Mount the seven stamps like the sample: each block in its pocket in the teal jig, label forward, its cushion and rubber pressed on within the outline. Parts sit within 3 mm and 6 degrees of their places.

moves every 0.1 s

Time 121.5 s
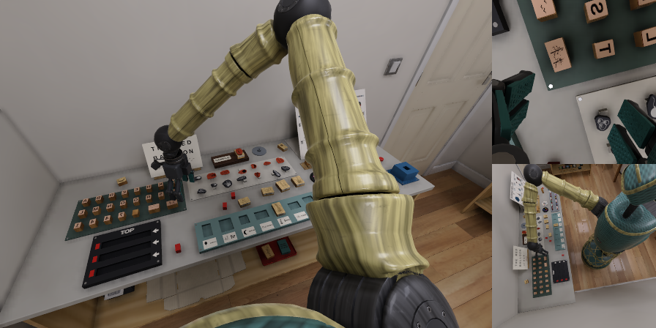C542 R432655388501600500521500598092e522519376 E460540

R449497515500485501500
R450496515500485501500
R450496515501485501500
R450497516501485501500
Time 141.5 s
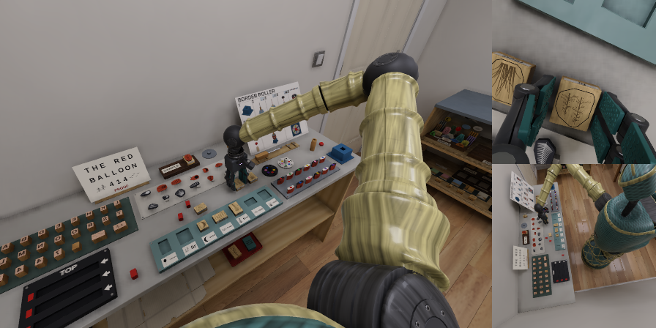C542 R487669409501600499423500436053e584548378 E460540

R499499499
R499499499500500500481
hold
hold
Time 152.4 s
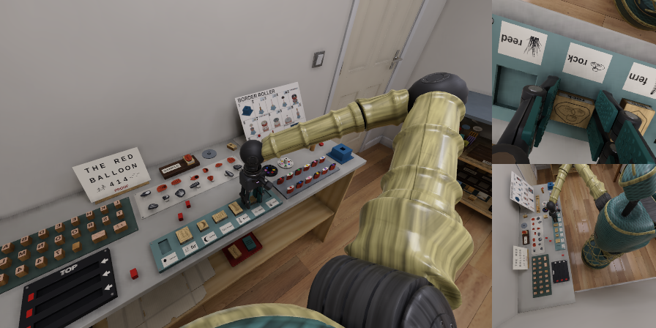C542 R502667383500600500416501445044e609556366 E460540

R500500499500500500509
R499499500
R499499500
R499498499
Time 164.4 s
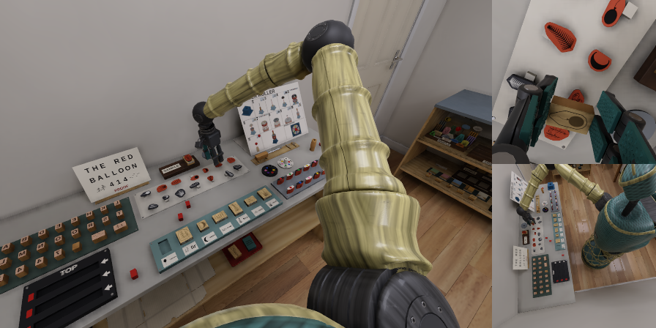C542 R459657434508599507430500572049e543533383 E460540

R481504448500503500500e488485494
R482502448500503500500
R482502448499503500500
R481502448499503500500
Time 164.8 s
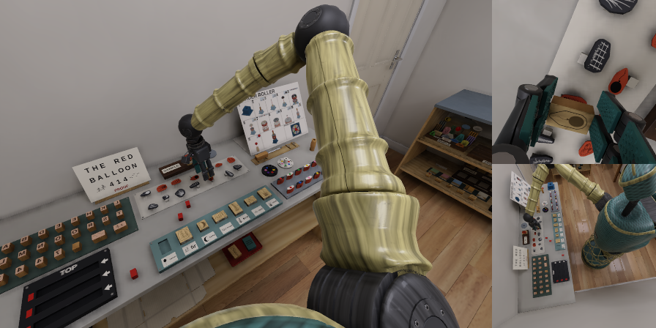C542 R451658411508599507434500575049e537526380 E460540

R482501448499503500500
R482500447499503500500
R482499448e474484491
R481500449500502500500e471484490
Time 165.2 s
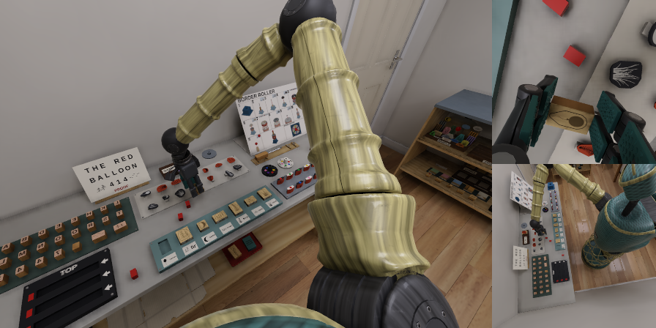C542 R443658389508599507437500578049e528520377 E460540

R481500448500503500500e471487490
R482500448499503500500e471489489
R482500448499503500500
R482500448499503500500
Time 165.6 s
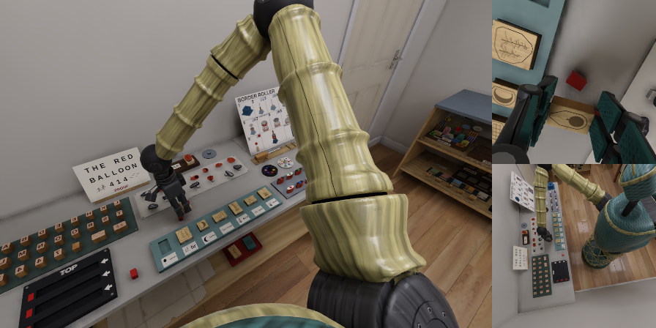C542 R435658366509599506441500581049e514514372 E460540

R482500448500503500500
R482498449500503500500
R482495450499502500500
R482491452499502500500
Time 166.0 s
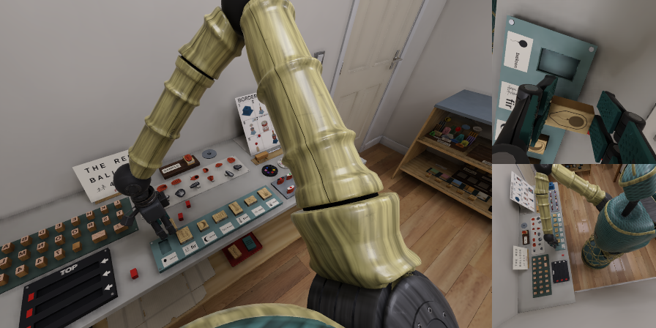C542 R427657344509599506444500583049e499509365 E460540

R487497461499502500500
R491510474e474500489
R495515486499501500500e480504494
R498508495e492504499
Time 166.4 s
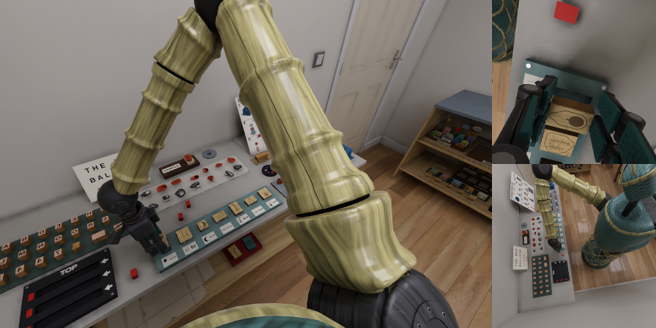C542 R424660334510599505446501584049e488508360 E460540

R500501499e500501501
Re501500501
hold
hold
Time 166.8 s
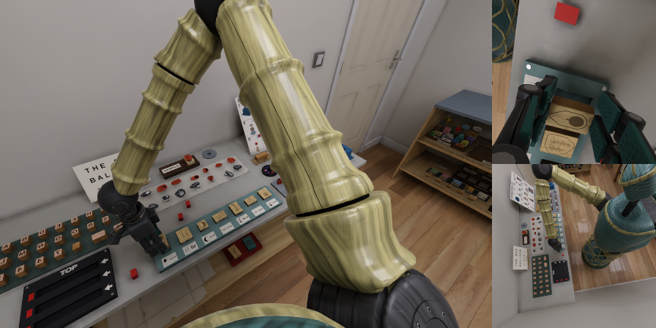C542 R424660334509599505446501584049e488509360 E460540

hold
R500500500
hold
R499501500
hold
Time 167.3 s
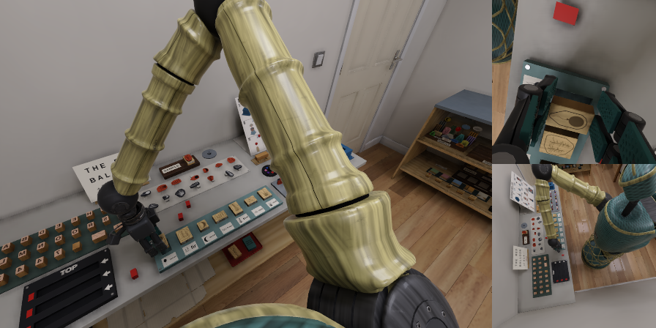C542 R424661334510599505446501584049e488509360 E460540

R500500500
R500500500
R501507500501500501500
R501514500
R500514500
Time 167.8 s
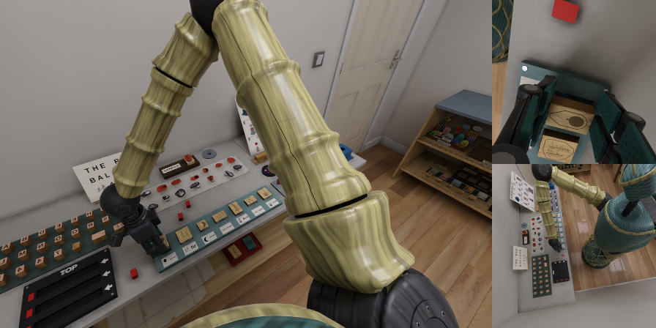C542 R424664335509599506446500584049e485511360 E460540

R500510501
R500507500
R500506500
R500504500
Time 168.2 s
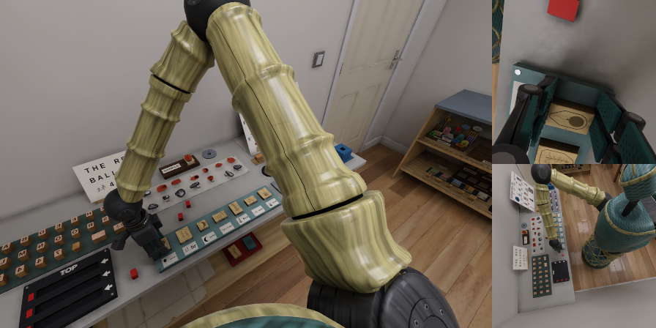C542 R424667335509599506446500584049e483513360 E460540

hold
hold
R500500500
hold
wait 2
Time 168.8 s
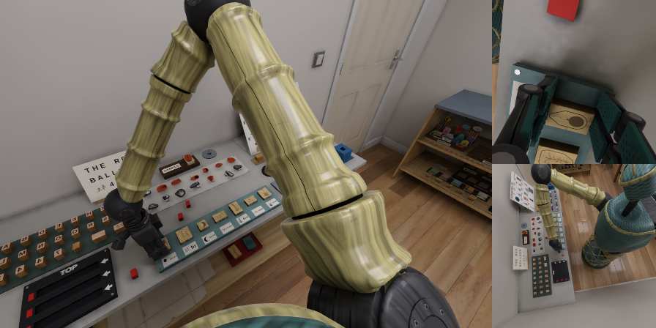C542 R424667335509599506446500584049e483513361 E460540

R500500500500500500510
R500500500500500500509
hold
hold
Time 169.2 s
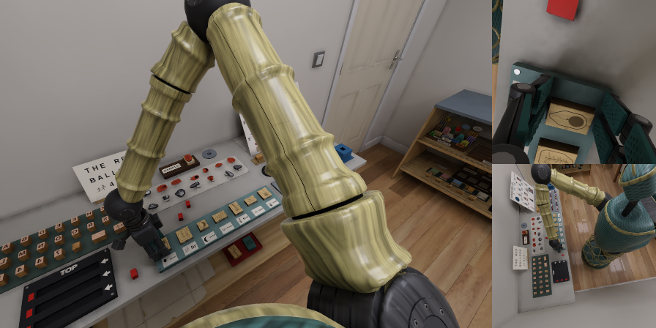C542 R424667335509599506446500584058e484513361 E460540

R499497499
R499490499
R502487504499500501500
R510490518498499502500
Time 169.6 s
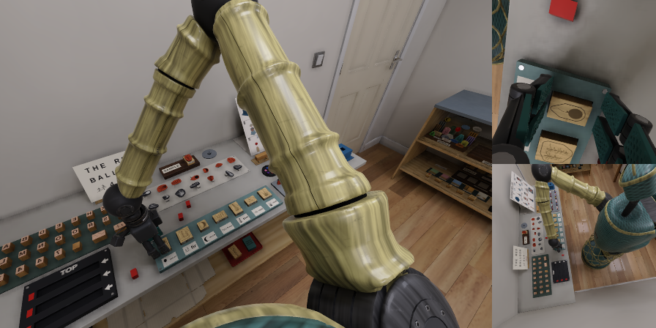C542 R425664336508600505445500584058e487511361 E460540

R519494532498499503507
R524496541497499505500
R526497545496499506500
R527498546496499505500e561512522
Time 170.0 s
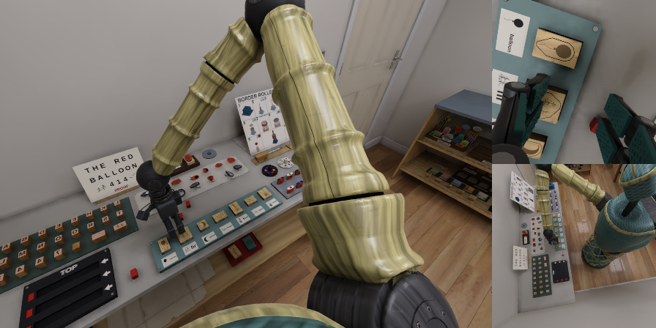C542 R435662354500600500444500583065e510514371 E460540

R527499547497498505500
R525499546498498505500
R526499545497499505500
R526499545497499505500
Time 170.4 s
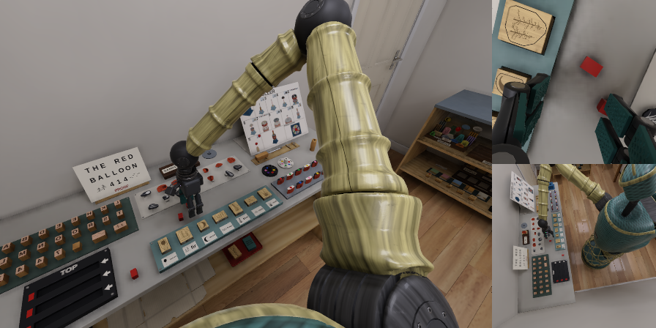C542 R447662374492600494442500581065e536522378 E460540

R527500546497499505500
R526500546497498506500
R526500545497498506500
R526500546498499505500e543524500
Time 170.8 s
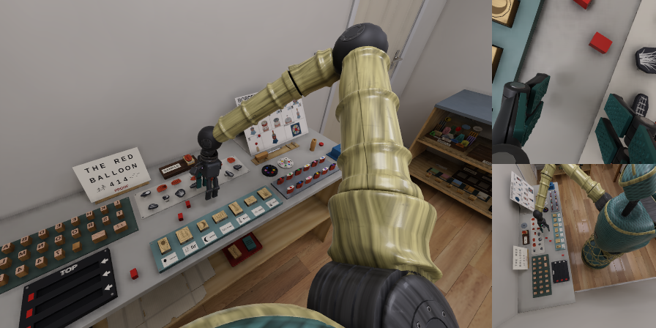C542 R458662394484598489440499580065e561534381 E460540

R526501546498499505500e538524499
R525500545497499505500e536526499
R526501545497499505500e533526498
R527501546498499505500e527525498
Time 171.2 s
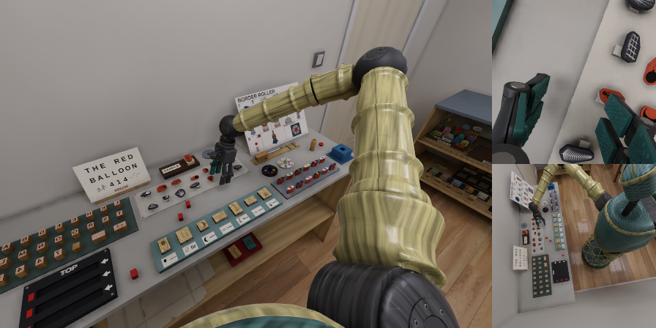C542 R470662414476596484439498579065e577545380 E460540

R524501541498499505500e521522498
R518501532498499504500e513516499
R512501521499499503500
R505500509
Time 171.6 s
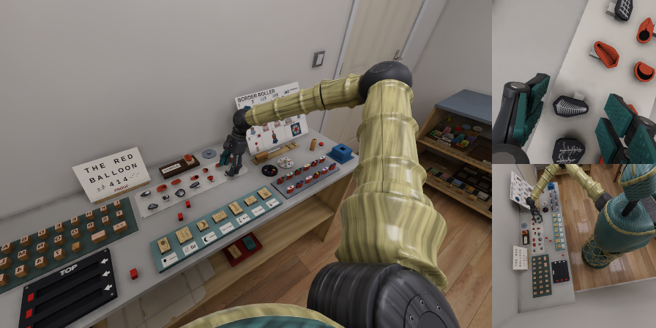C542 R478663427471594481438496578065e584553379 E460540

hold
R499499499
hold
hold
R499499499
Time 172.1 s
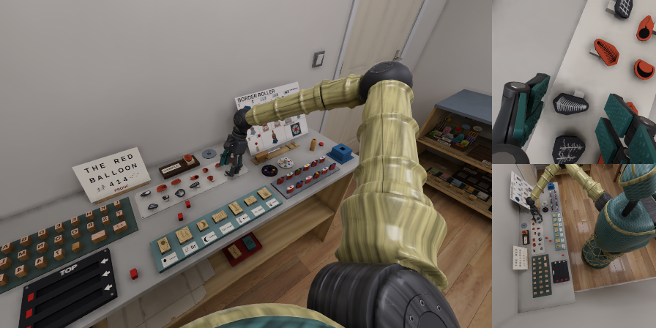C542 R478663427471594481438496578065e584554379 E460540

hold
hold
hold
R497508497500500500492
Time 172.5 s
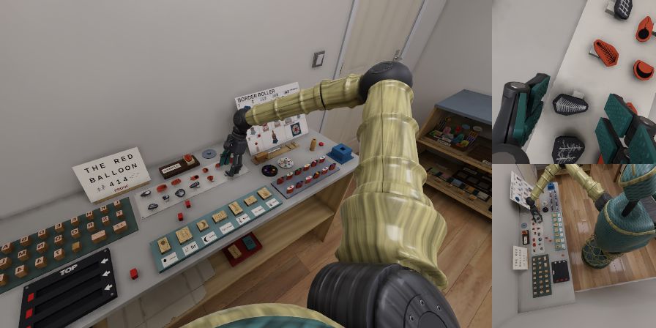C542 R477663427471594482438496578065e584553379 E460540

R494516495
R495514495
R497507498
R499503498
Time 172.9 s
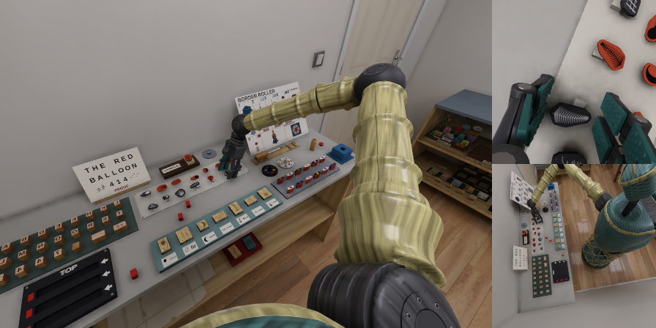C542 R476668425471594481438496578057e582555381 E460540

hold
hold
R499499500500499500483
hold
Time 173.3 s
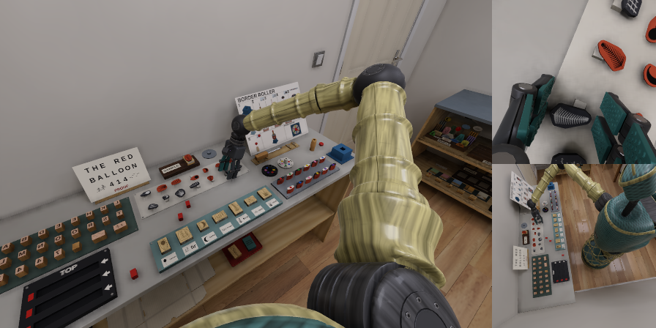C542 R475668425471594481437496577049e581555381 E460540

hold
hold
R500498499
R500489499
R500481497
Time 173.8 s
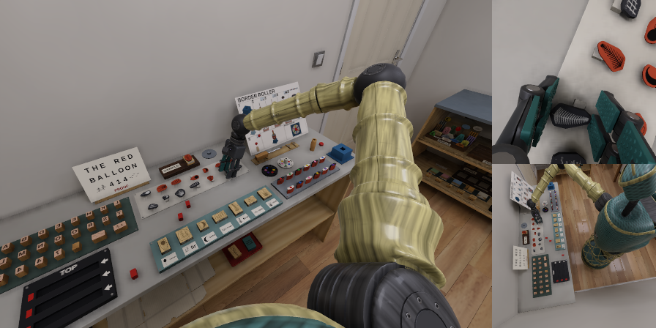C542 R476667425471594481437496578046e582555380 E460540

R502484485501501498500
R504493471502502495500
R505497461503503493500
R506498456504503492500e501478493
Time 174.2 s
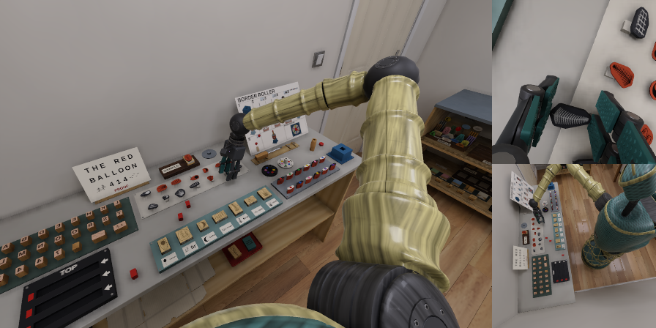C542 R477662415476596485439497579046e586549377 E460540

R506499453504502492500e498474493
R506499453504502492500e494475494
R506499454504502491500
R506500454504503491500
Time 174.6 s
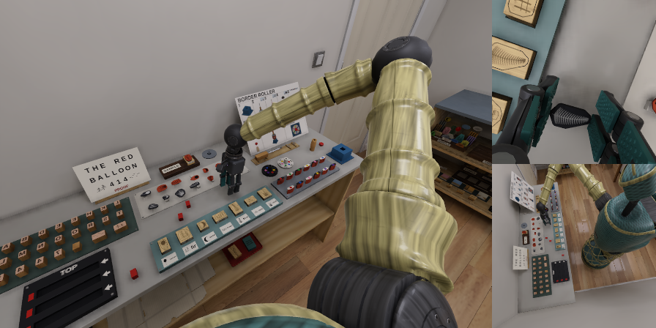C542 R480662395488599493442499581046e584538375 E460540

R506500454504503492500
R506499455504502492500
R506499463503502494500
R504499474502502495500
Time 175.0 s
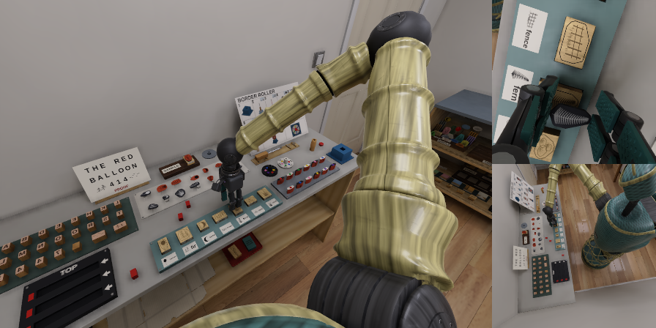C542 R483662376498600499445499583046e577528373 E460540

R502500487
hold
hold
hold
